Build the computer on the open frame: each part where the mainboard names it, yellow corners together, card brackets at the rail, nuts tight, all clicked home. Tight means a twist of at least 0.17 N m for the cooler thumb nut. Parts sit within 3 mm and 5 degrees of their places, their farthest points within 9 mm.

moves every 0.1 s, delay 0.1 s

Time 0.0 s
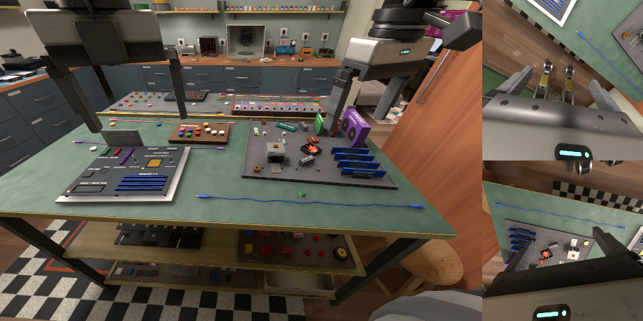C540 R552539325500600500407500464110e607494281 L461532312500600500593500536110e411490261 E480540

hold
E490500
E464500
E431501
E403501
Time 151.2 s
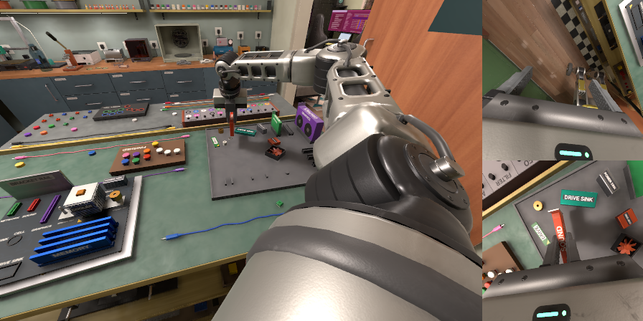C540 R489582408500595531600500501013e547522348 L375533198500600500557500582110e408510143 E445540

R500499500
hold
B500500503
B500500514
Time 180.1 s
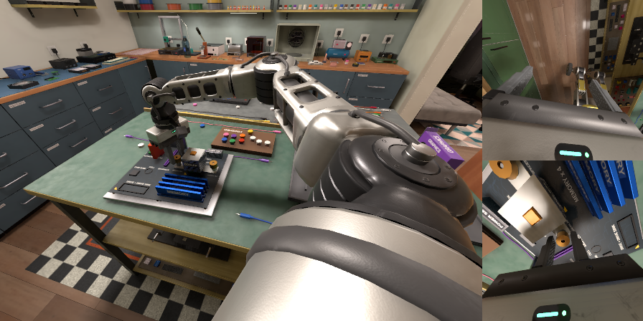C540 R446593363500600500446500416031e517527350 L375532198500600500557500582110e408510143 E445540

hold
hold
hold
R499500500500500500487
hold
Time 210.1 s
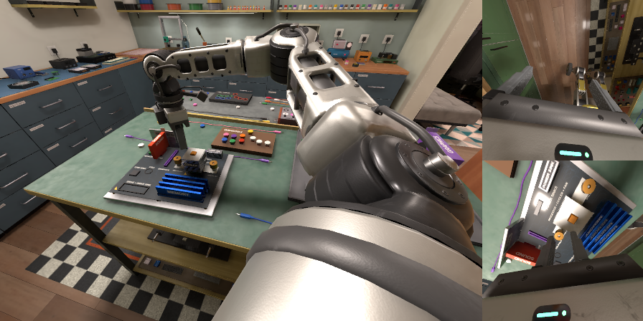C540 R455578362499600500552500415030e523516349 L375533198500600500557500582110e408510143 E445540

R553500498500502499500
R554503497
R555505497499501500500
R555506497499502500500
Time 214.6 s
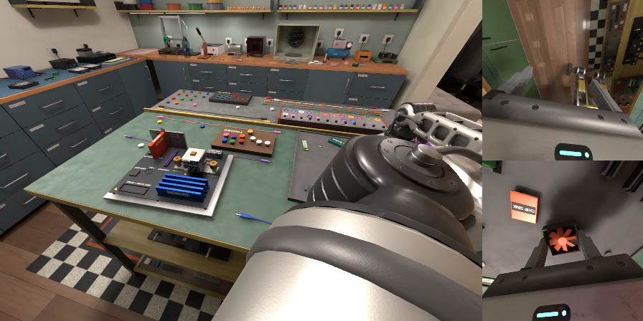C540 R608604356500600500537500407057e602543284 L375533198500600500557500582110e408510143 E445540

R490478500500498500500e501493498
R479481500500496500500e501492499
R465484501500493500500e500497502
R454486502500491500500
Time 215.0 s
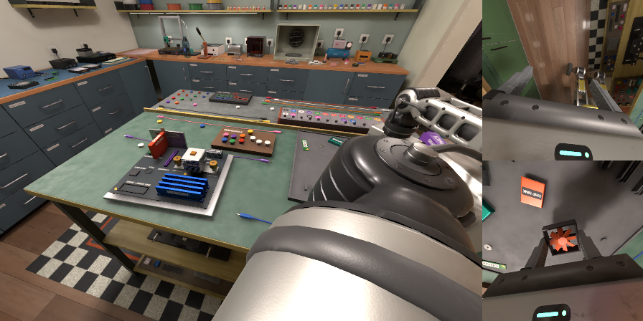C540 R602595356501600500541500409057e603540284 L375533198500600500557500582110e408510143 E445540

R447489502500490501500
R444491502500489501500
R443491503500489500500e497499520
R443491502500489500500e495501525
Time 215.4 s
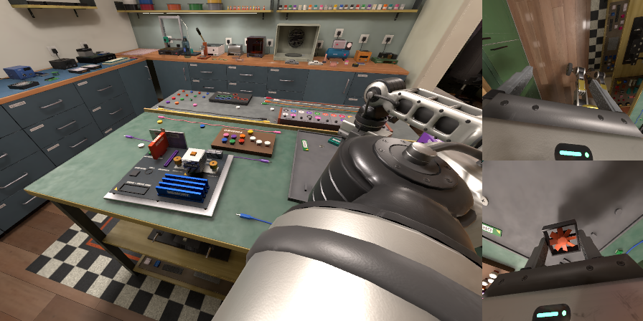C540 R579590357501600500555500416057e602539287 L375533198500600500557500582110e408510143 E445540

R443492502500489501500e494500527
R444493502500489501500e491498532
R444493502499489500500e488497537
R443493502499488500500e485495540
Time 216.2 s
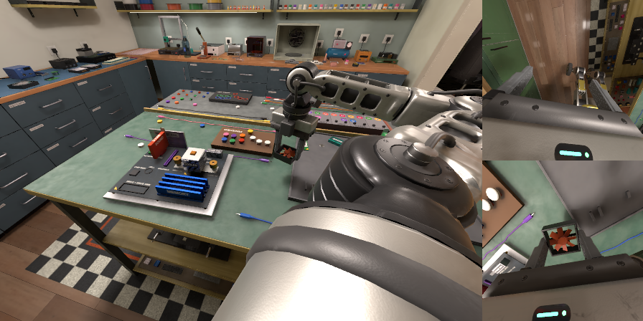C540 R530583358500600500579500439057e592536316 L375532198500600500557500582110e408510143 E445540

R443494503500489500500e464492541
R444494503500489501500e461493538
R444494503500489501500
R443494502501489500500
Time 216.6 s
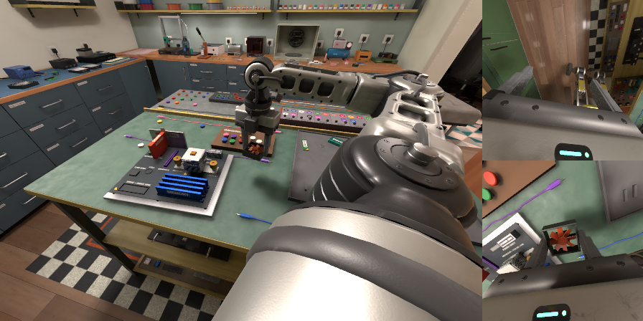C540 R506581359500600500588500453057e576533334 L375533198500600500557500582110e408510143 E445540

R443494501501489500500
R443495502500489501500
R444496503500489501500e450491518
R447497502500490500500
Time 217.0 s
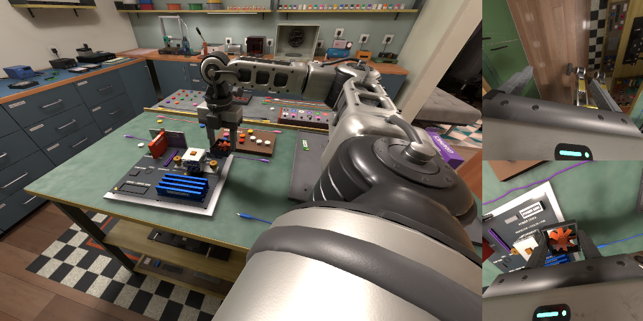C540 R482579360500600500595500468057e555530346 L375533198500600500557500582110e408510143 E445540

R452498502500491500500
R462501501500492501500
R475503501501495501500
R487503501
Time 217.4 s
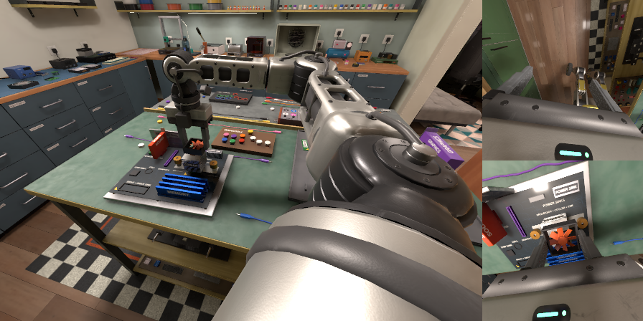C540 R463579360500600500598500481057e536528350 L375533198500600500557500582110e408510143 E445540

R496501500500499500500
R500500500
hold
R500500500
R500502500
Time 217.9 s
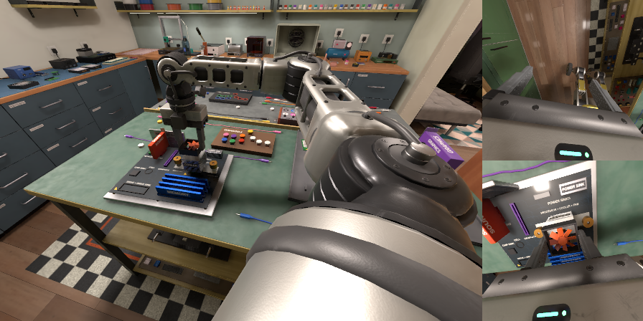C540 R461579360500600500598500482057e532528351 L375533198500600500557500582110e408510143 E445540

R500505500
R500507499
R500508499
R500507500
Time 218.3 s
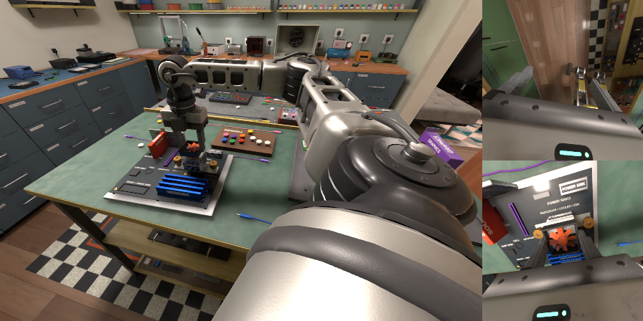C540 R461581360500600500598500482057e532528351 L375533198500600500557500582110e408510143 E445540

R500506500
R500509500
R500510500
R501516500
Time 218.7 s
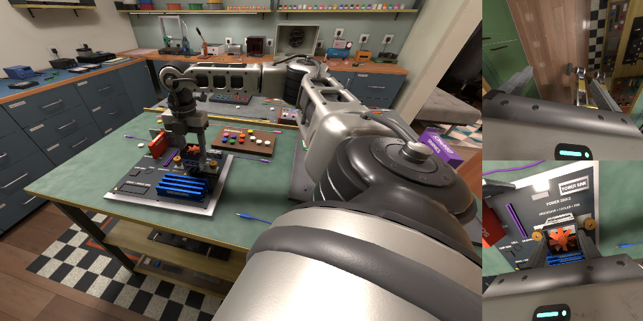C540 R461583360500600500598500482057e532529351 L375533198500600500557500582110e408510143 E445540

R501521500
R501523500
R501524500
hold
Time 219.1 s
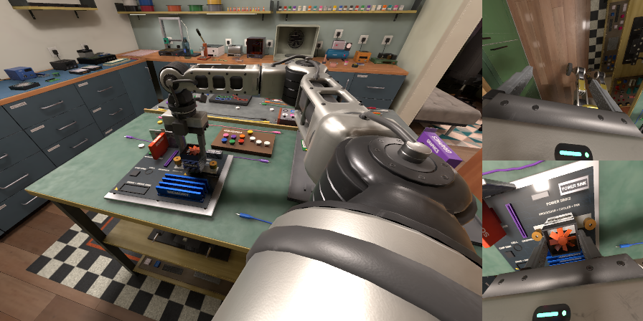C540 R460584361500600500598500482057e531530352 L375533198500600500557500582110e408510144 E445540

hold
R501513500
R500504500
R500501500
R500500500500499501510
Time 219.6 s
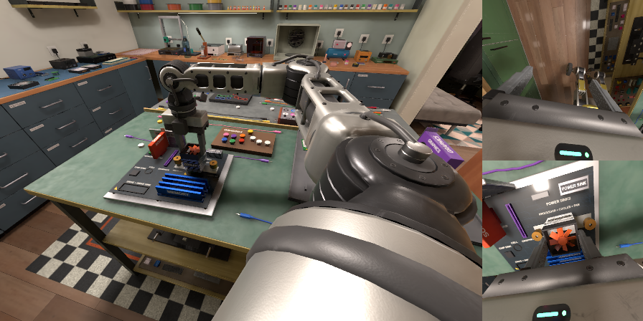C540 R461583360500600500598500482057e532529351 L375533198500600500557500582110e408510143 E445540

R500500500500499501508
R500498500
R500491500
R501483500
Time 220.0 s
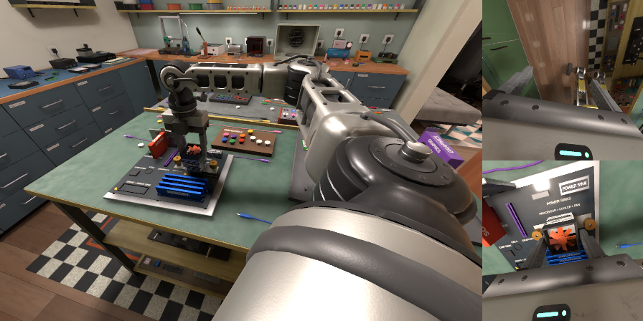C540 R461583360500600500598500483065e533529351 L375532198500600500557500582110e408510143 E445540

R507482502
R515486505500501500467
R527492510
R537497513
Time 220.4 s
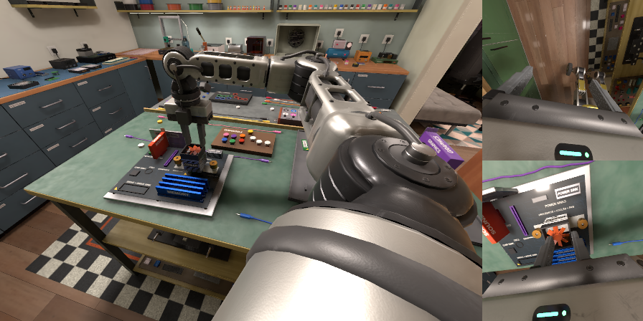C540 R465576362499600500598501482032e536528350 L375533198500600500557500582110e408510143 E445540

R545501516
R549504517
R551506517500501499500
R551508517
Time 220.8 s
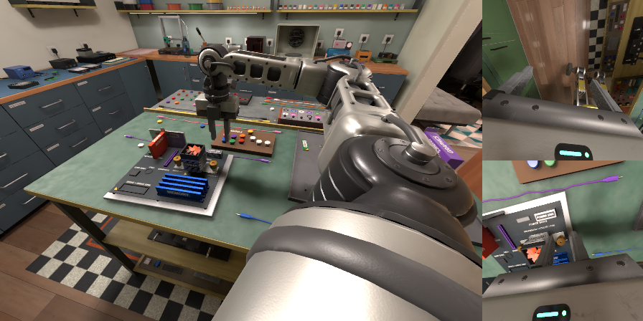C540 R485577369499600500598501482032e551529347 L375533198500600500557500582110e408510143 E445540

R550510517
R550511518
R551511518500501500500
R551512518
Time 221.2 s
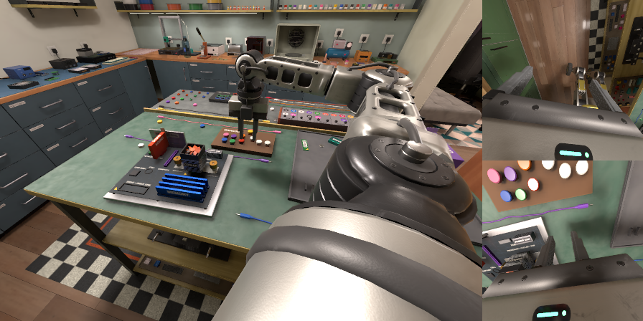C540 R507581376500600500598500481032e567532340 L375533198500600500557500582110e408510143 E445540

R550512517e524506482 Le500500500
R550512517
R550513518500501500500
R551513518
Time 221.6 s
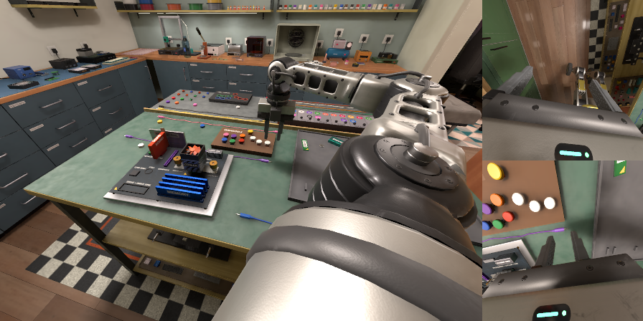C540 R528586384499600500598501480032e578534333 L375533198500600500557500582110e408510143 E445540

R551513517
R551513517
R551513518500501499500e505503493
R550512518e502505497
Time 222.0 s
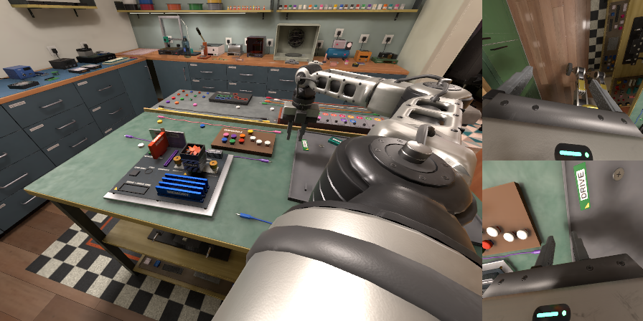C540 R550592392499600500598501479032e583534328 L375533198500600500557500582110e408510143 E445540

R550511518
R550511517501501500500
R545511516
R538510513
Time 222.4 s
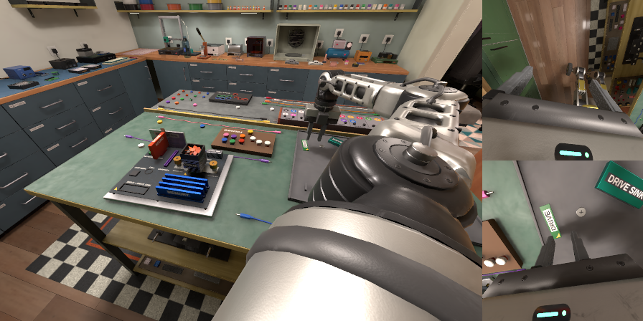C540 R572597399499600500597501477032e583535328 L375533198500600500557500582110e408510143 E445540

R527508510
R516506506
R507504503
hold
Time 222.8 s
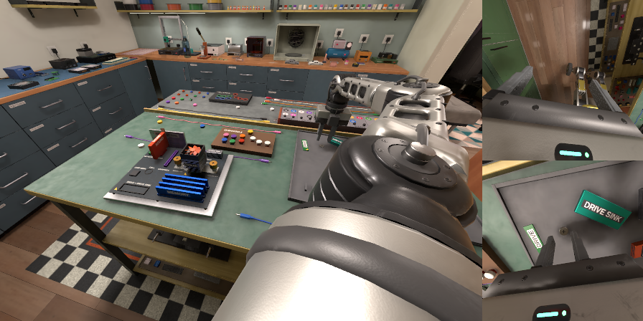C540 R582600403499600500597501478032e579535331 L375533198500600500557500582110e408510143 E445540

hold
R500500500
R500501500
R500510500
R499518499
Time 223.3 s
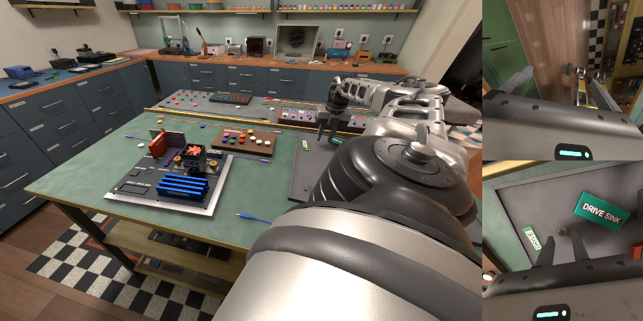C540 R582601403500600501597501478032e579535332 L375533198500600500557500582110e408510143 E445540

R499518499
R500512500
R501506500
R500502500
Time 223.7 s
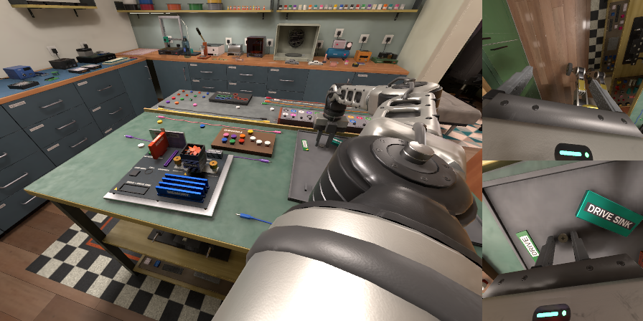C540 R582607403500600500597501478032e578535333 L375533198500600500557500582110e408510143 E445540

hold
hold
R500501500500500500485
hold
hold
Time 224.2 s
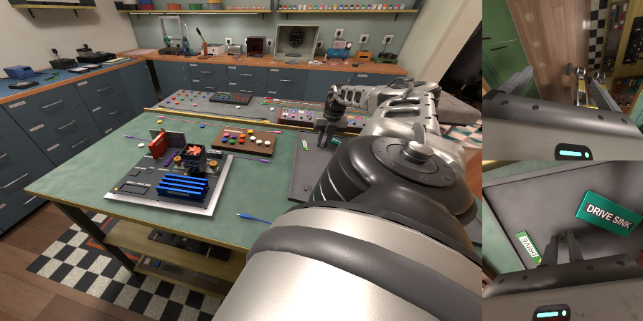C540 R582607403500600500597500477019e577535333 L375533198500600500557500582110e408510143 E445540

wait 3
R499491500
R499482500
R498477499
R494478498500501500500
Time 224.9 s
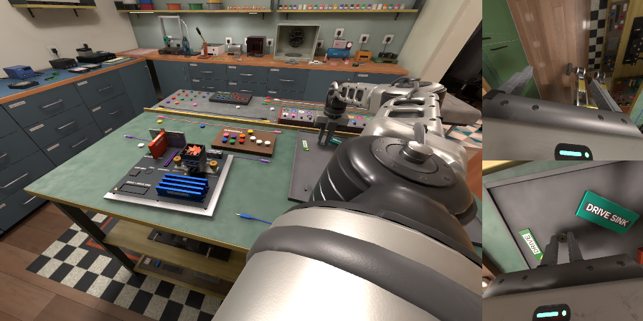C540 R582603403500600500597500478019e579535332 L375533198500600500557500582110e408510143 E445540

R485481496e506503495
R475484493499502500500
R463486490500502500500
R455488487500503500500
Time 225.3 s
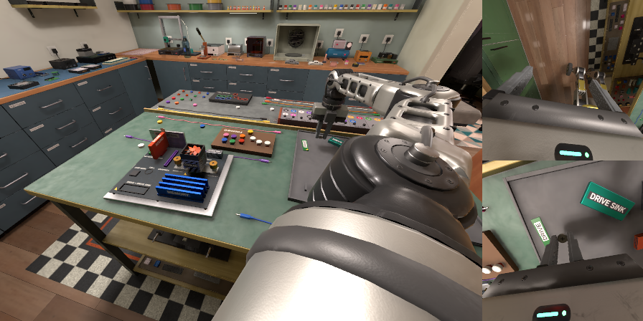C540 R575595401500600500597500476019e581535329 L375533198500600500557500582110e408510143 E445540

R451489487500503500500
R450490486499503500500
R449490486499503500500
R449490486500503501500
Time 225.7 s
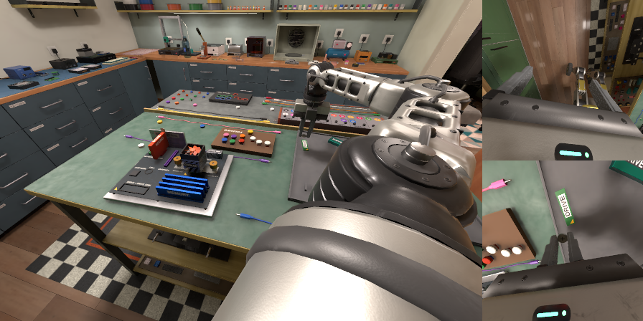C540 R556590395501600500596500472019e582534328 L375533198500600500557500582110e408510143 E445540

R450490486500503501500
R450491486499503500500
R450491486499503500500
R450491487500503500500
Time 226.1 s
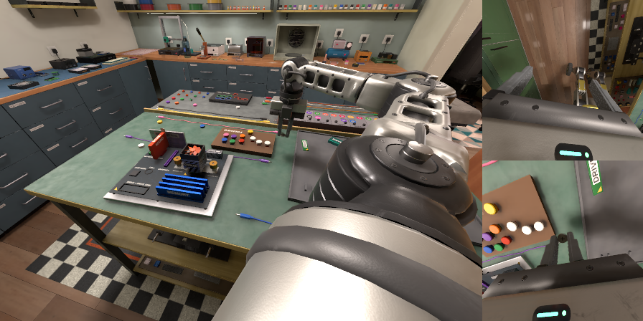C540 R534586389500600500595500468019e578533332 L375533198500600500557500582110e408510143 E445540

R450491487500503501500
R449491486500503501500
R450491486500503500500
R450492486500503500500
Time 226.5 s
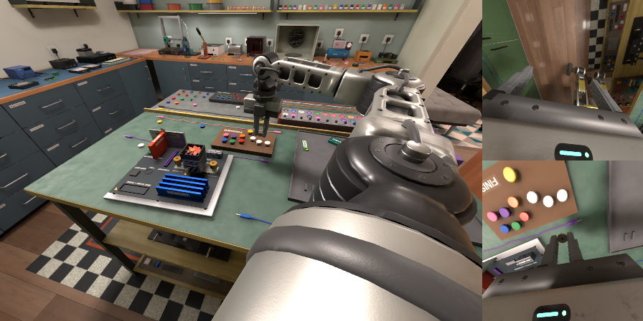C540 R512582383500600500593500463019e569532339 L375533198500600500557500582110e408510143 E445540

R450492486500503500500
R450492486499503500500e465493515 Le500501500
R450492486499503500500
R450492487500503501500
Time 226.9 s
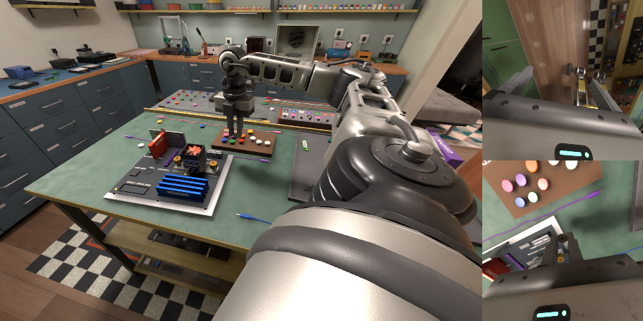C540 R491578377501600500591499459019e555530346 L375533198500600500557500582110e408510143 E445540

R450494486500503501500
R450495487500503500500
R450497486500503500500
R450499486500503500500
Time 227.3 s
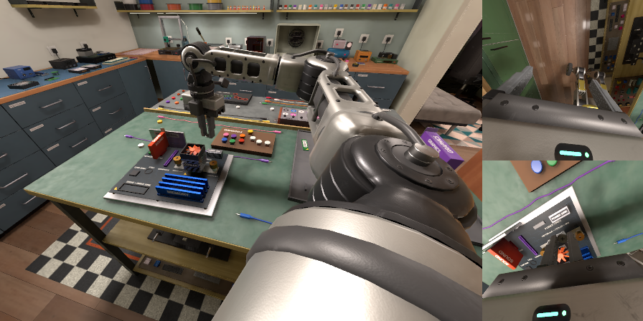C540 R469575371500600500589500455019e538527350 L375533198500600500557500582110e408510143 E445540

R450502486500503501500
R450507486500503501500
R450514486501503500500
R450520487501503500500
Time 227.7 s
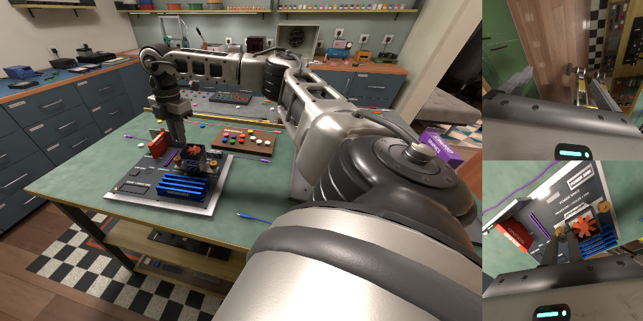C540 R448576365500600499587500451019e518527350 L375533198500600500557500582110e408510143 E445540

R452526487500503500500
R457529488500503501500
R467530491
R477528495501501501500
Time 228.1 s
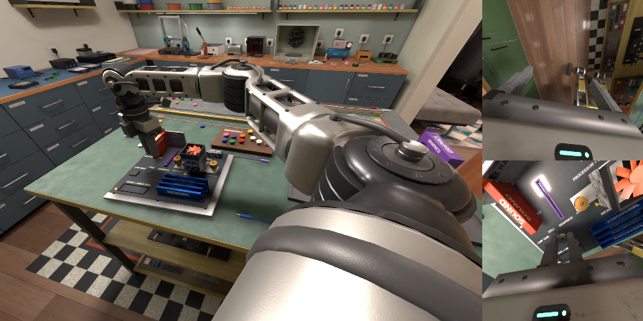C540 R427587359500600500585499447019e498531344 L375533198500600500557500582110e408510143 E445540

R488525498
R496520499
R500512500500500500500
hold
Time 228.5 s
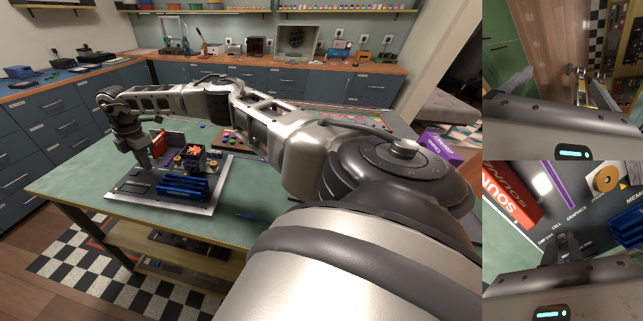C540 R421597357500600500584500446019e491536340 L375533198500600500557500582110e408510143 E445540

hold
hold
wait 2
R500504501
R500507501500501500500
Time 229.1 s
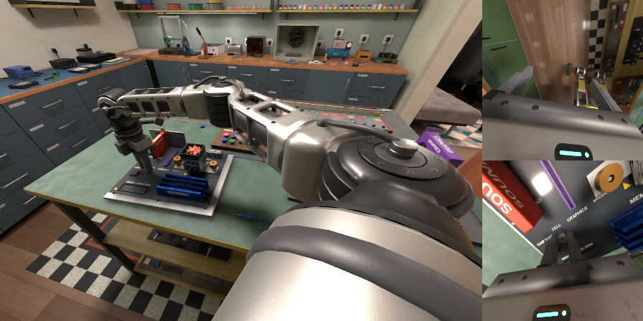C540 R421598357500600500584500446019e491536340 L375533198500600500557500582110e408510143 E445540

R500507501
R500504501
R500502500
hold
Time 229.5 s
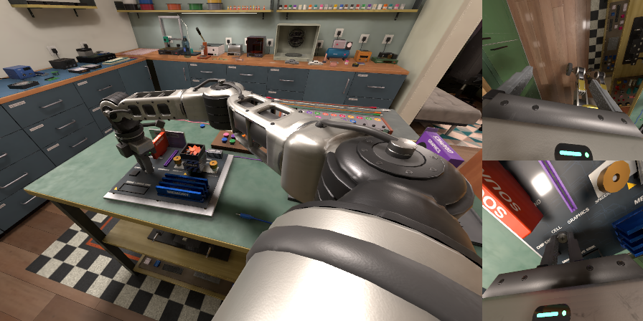C540 R421601357500600500584500445019e491538340 L375533198500600500557500582110e408510143 E445540

hold
R500500500500500500507
hold
hold
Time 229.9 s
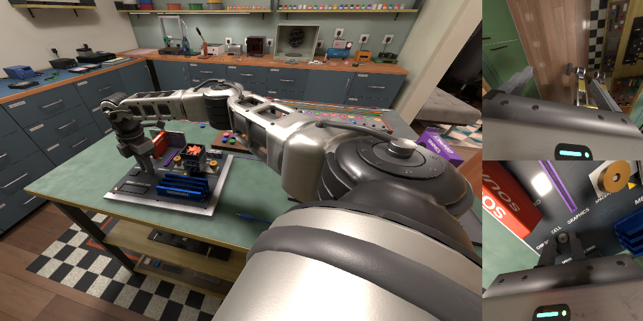C540 R421601357500600500584500445026e491538340 L375533198500600500557500582110e408510143 E445540

hold
R500498500
R500495500
R500494500
R500496500
hold
